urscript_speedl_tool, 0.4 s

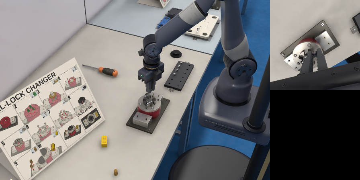R 70 959 1095, 0 100 1, 70 -1 71, 12. Base. Camera 1069, 0 66 75, 100 0 0

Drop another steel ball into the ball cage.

speedl(in_tool([-0.020, -0.097, 0.040, 0.00, 0.00, 0.00]), a=5)
rq_move(235)
set_base([0.000, 0.000, 0.000])
